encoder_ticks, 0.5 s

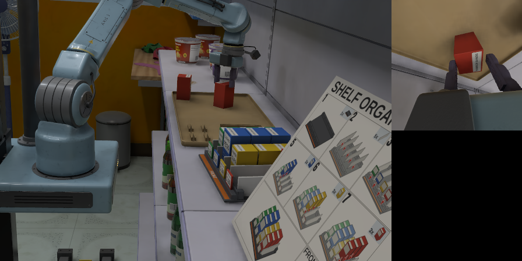R joints -69 47 -65 90 19 85 110, 521 279 83, 0 0 -100, -66 75 0, 50. Torso joints 542. Base. Camera 251 -1194 413, 11 94 -31, 99 -10 6
1263,2580,1304,3077,2270,3019,3295,50,542,0,0,2048

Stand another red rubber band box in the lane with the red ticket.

1262,2580,1302,3080,2271,3018,3299,42,542,0,0,2048
